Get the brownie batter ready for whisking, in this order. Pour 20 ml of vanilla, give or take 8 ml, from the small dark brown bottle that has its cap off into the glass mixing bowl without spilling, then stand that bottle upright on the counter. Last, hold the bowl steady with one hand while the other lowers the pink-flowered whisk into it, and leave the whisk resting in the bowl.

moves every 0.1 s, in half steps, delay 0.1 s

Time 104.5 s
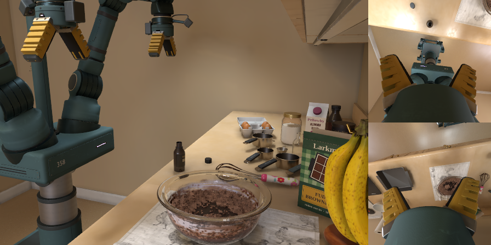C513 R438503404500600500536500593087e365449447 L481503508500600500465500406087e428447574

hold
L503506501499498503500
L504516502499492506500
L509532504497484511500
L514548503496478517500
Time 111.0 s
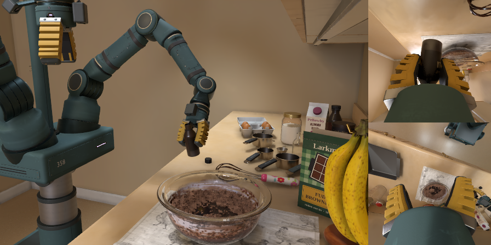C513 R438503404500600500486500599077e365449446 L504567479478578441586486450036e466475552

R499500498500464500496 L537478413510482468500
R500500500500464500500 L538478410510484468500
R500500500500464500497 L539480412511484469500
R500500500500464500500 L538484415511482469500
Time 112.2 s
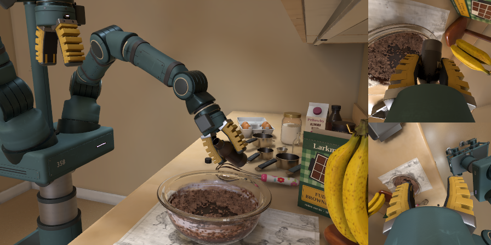C513 R438503404500600500417500556062e365449446 L526559426550579465574440471036e440495496

R499500503500464500496 L503502498
R500500500500464500500
R500500500500466500500
R500500500500476500500
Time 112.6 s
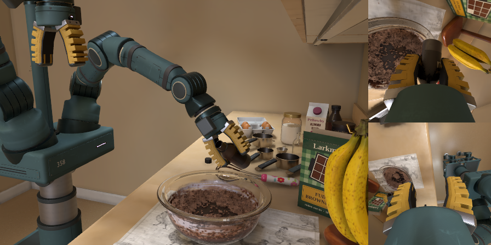C513 R438503404500600500405500531057e365449446 L527559424554577466573437472036e439498493

R500500500500484500500
hold
hold
hold
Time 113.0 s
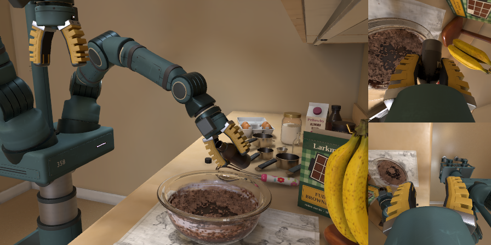C513 R438503404500600500402500518057e365449446 L527559424554577466573437472036e439498494

L500504500504500495500
L501508502509500487500
L501514502513500480500
L503518501519500474500
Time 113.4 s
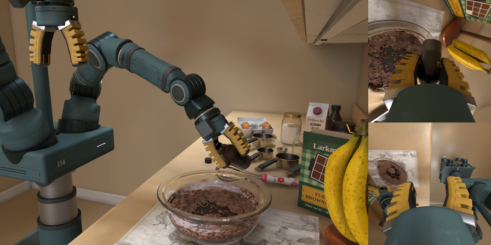C513 R438503404500600500402500518057e365449446 L528560425557576469570435470036e438499492

L504520502521500470500
L504518502520500468500
L501512502519500469500
L501506502516498473500
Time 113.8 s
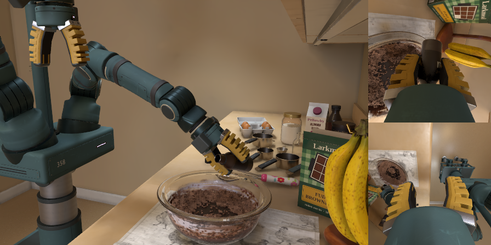C513 R438503404500600500402500518057e365449446 L528564425570568478557428461036e429508485

L500498500514498477500
L500494500513500480500
L499490498514500482500
L498490501513500483500
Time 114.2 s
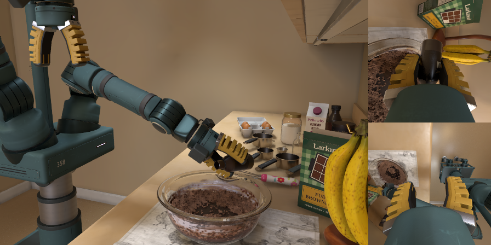C513 R438503404500600500402500518057e365449446 L529564425583554486542424451036e422516480

L497494499508500486500
L500496500506500491500
L500498500504500495500
hold
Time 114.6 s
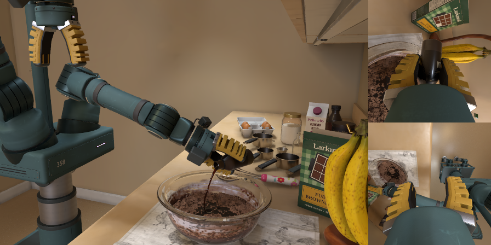C513 R438503404500600500402500518057e365449446 L528563425588547490535423446036e419521479

hold
hold
hold
hold
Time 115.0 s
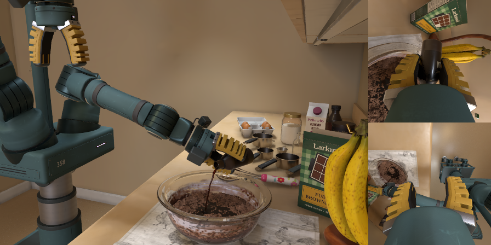C513 R438503404500600500402500518057e365449446 L528562425588546490533423445036e418522478

hold
L500500500
hold
hold
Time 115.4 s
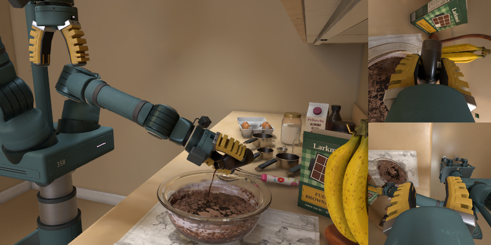C513 R438503404500600500402500518057e365449446 L528562425588546490533423445036e418522478

hold
hold
hold
hold
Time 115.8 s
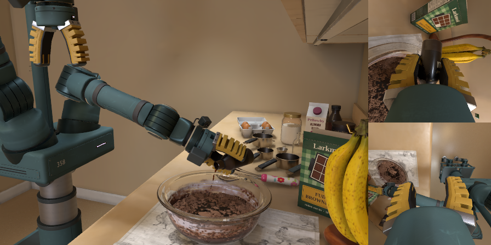C513 R438503404500600500402500518057e365449446 L528562425588546490534423445036e418522478

hold
hold
hold
hold
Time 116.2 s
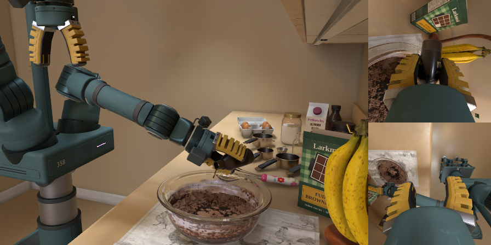C513 R438503404500600500402500518057e365449446 L528562425588546490534423445036e418522478

L500500500498500501500
L500502500496500505500
L501506502493500511500
L501508502488500519500
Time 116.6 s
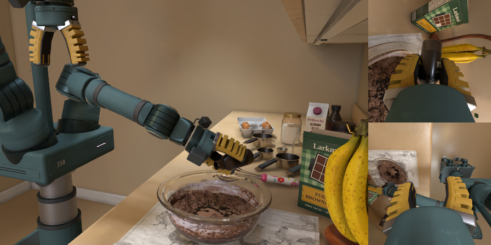C513 R438503404500600500402500518057e365449446 L528563425588547490535423446036e419521479

L501510502482500528500
L500508500479500530500
L499500498478500533500
L496492498480502532500
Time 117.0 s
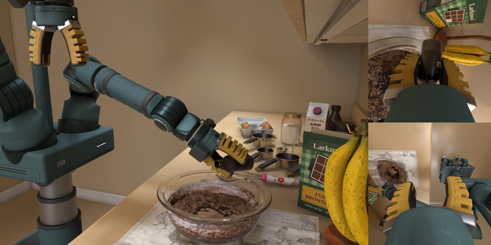C513 R438503404500600500402500518057e365449446 L529565425578560483549425456036e425513482

L496484498480502532500
L496480498478500533500
L495478496479500530500
L495480496480500529500
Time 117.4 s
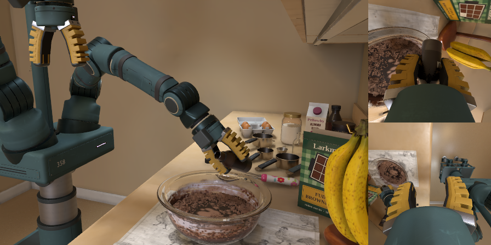C513 R438503404500600500402500518057e365449446 L528562425562573472566432467036e435502489

L496484498484500524500
L499490498491500515500
L499496498
L500498500498500501500
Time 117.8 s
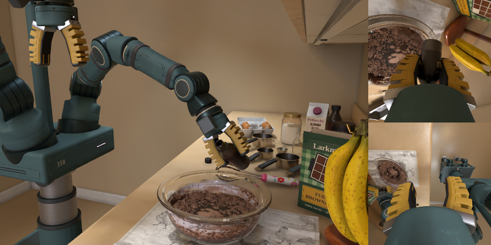C513 R438503404500600500402500518057e365449446 L527559424549579464577441474036e442498495

hold
hold
hold
hold
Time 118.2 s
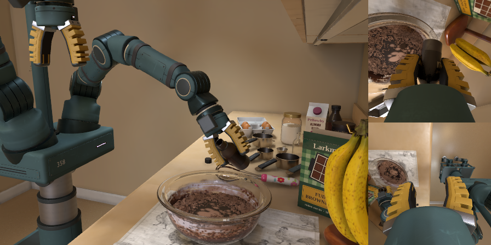C513 R438503404500600500402500518057e365449446 L527559424548579463577441475036e442497496

R511506507497496499500 L495498510499502503500
R528516518496490498500 L489496528496506509500
R551530532493482497500 L481496549495510518500
R569540542491474496500 L473496566493514523500
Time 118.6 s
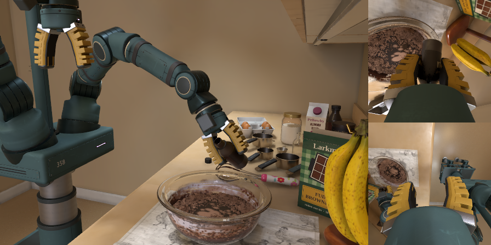C513 R441505406501600499401501514057e366449446 L526559427545580461578443474036e443493498

R577546548489470497500 L468494577491516527500
R581548551488470496500 L467494582490516530500
R582550552490470495500 L465502583490518530500
R581548551490472495500 L464510586490518530500
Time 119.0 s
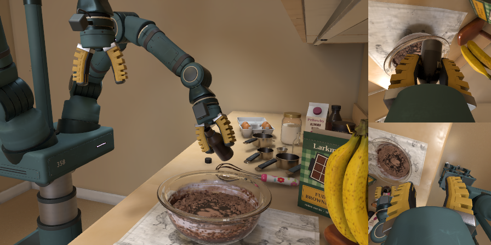C513 R457515416504600491400503493057e375451443 L519558443525584452584457469036e450479516

R584550551489470493500 L462518590490518530500
R583548550489470493500 L464524589490518530500
R581550551490470495500 L463526592490518530500
R583550550488470496500 L461528593489518531500
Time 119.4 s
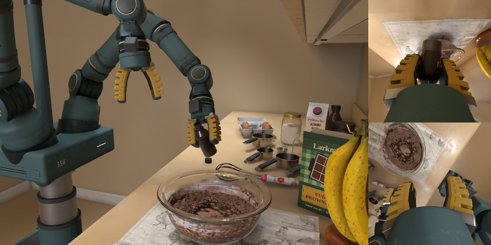C513 R475526427510598485405506471057e389455442 L511561461501583444587472460036e459474537

R583548550487470494500 L461528593490518530500
R581548551489470493500 L463530592490518530500
R579548547490470495500 L464534586491516527500
R582550548490470495500 L466544585494514525500
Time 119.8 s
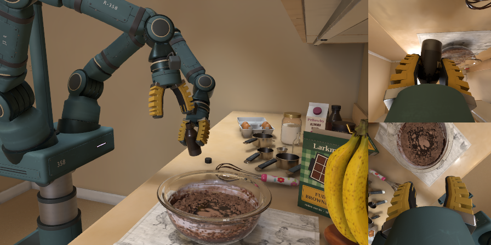C513 R491535437517597480413505452057e405461443 L504566479479577440586485452036e466475553

R583548550490470495500 L469554578496512519500
R583550550487470494500 L471562575496508517500
R583550550487470494500 L474560561496506512500
R582550548489470493500 L481556545496506509500
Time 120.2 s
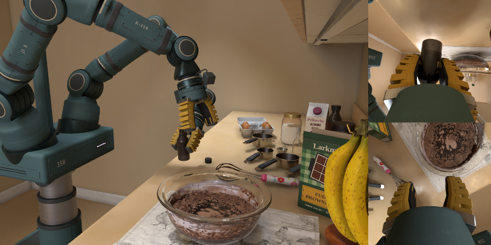C513 R509546448525594477426503433057e421470447 L496576496462569439583496444036e472481563

R581548546492470491500 L490546525
R581550546494470490500 L496534509
R581550546494470490500 L499520503
R581550546495470489500 L501510502
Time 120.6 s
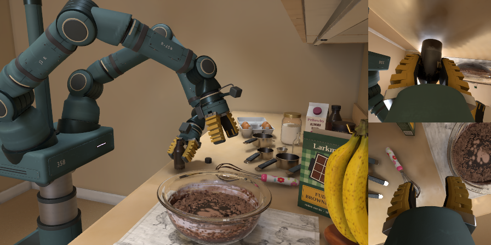C513 R529558460536590478446501416057e435483453 L493588505456565439581500442036e476488566

R584552547495470489500 L500504500
R584552547494470487500
R579550547494470487500 L500500500
R573544541495474489500
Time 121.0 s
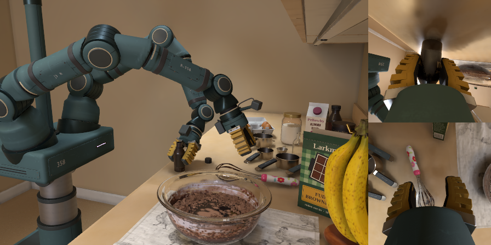C513 R547570471547587484466501406057e447499460 L493590505456566439581500442036e476489566

R557534530497480492500
R537522517499486494500
R519510507
hold
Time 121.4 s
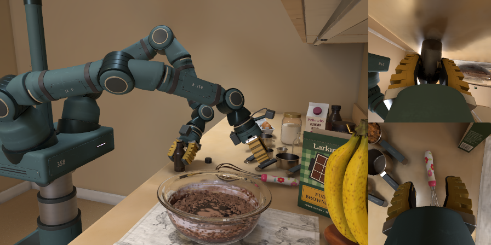C513 R559578479554584490482500402057e453515467 L493590505456566439581500442036e476489566

hold
hold
R502512496500500500496 L500500500500500500510
R506528494 L500500500500500500536
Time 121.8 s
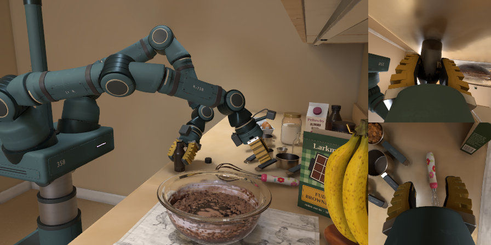C513 R560578479555583490482500402057e453516467 L493590505456566439581500442036e476489566

R512550493501500502500
R515562490501500502490
R514560492
R510548494500500500496
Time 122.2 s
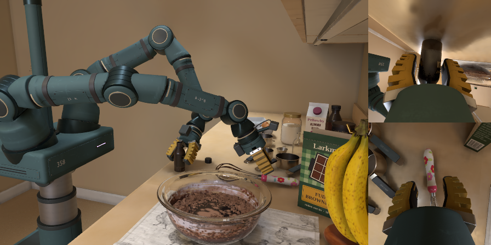C513 R562588477554584491482500402046e455526470 L493590505456566439581500442061e476489566

R505530497
R503518501
hold
hold
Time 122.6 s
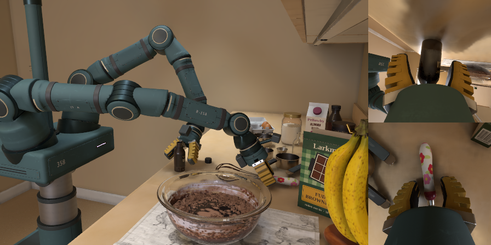C513 R563595477554584491482500402043e455534473 L493590505456566439581500442071e476489566

hold
hold
R500500500500500500460
R500500500500500500460
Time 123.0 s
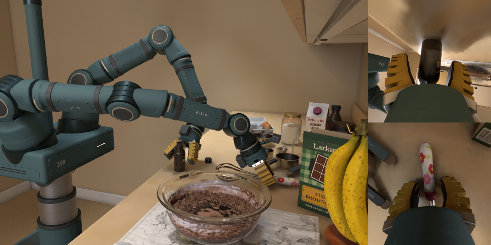C513 R564595477554584491482500402043e456535473 L493590505456566439581500442071e476489566

R500500500500500500460
hold
hold
R500500500500500500475
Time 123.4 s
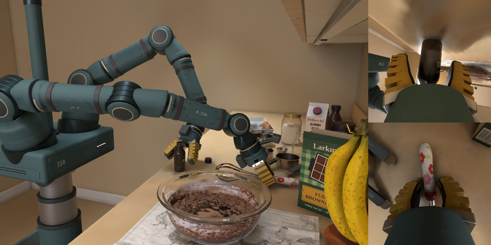C513 R564595477554584491482500402026e456535473 L493590505456566439581500442071e476489566

hold
hold
hold
hold
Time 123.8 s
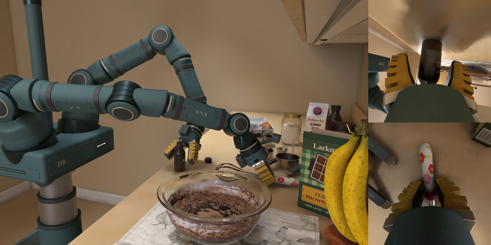C513 R563595477554584491482500402019e456534473 L493590505456566439581500442071e476489566

R497488499 L504490507
R494470499 L511476514
R489442493499502498500 L518454524
R478422488500502496500 L523434533
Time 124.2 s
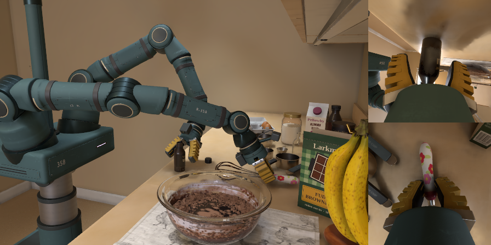C513 R563594477554584491482500402019e455531471 L494588506456566439581500442071e476487567

R473410479499504491500e475396449 L521420529
R469410470498506489500 L517412523
R468414464497506488500 L515420505498504497500
R468418456497508488500 L516434488495508492500
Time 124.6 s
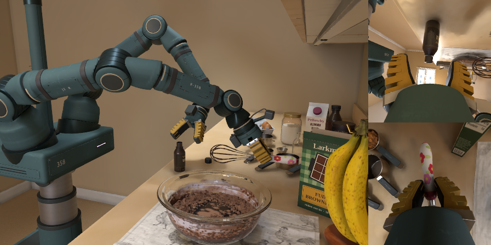C513 R558577473558581488480500402019e450509462 L498573512456566439581500442071e469477571

R469436444498510489500 L520460464492514484500
R468456430496512490500 L523484446491518478500
R467472414496516490500 L525494435487522472500
R466480408497518492500 L525498437487522472496
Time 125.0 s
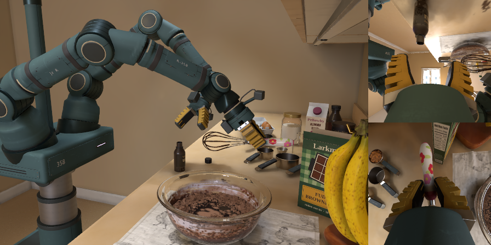C513 R550560460564574481472500404019e442492456 L503561506458568439574487435071e467475569

R465484406496520493500 L523498438487522472500
R464484405496520493500 L525498437486520471492
R467486405497518492500 L525500437486522471500
R467486405497518492500 L524500440487522472495
